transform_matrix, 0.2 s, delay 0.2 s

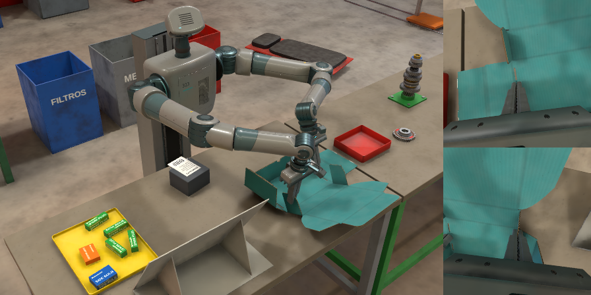R 750 -107 76, -14 4 -99, -8 -100 -3, 2. L 677 159 18, 36 -4 -93, -11 -99 0, 3. Base. Camera 1547 -1243 1266, -58 57 -57, 70 71 -1
right matrix: 0.987 -0.082 -0.137 0.750 -0.077 -0.996 0.042 -0.107 -0.139 -0.031 -0.990 0.076; gripper: 0.002
left matrix: 0.927 -0.106 0.359 0.677 -0.099 -0.994 -0.036 0.159 0.361 -0.002 -0.933 0.018; gripper: 0.003
base: 0.000 0.000 0.000

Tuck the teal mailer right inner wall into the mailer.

right matrix: 0.991 -0.082 0.109 0.731 -0.083 -0.997 0.008 -0.104 0.108 -0.017 -0.994 0.077; gripper: 0.004
left matrix: 0.928 -0.100 0.359 0.677 -0.098 -0.995 -0.024 0.159 0.359 -0.013 -0.933 0.009; gripper: 0.000
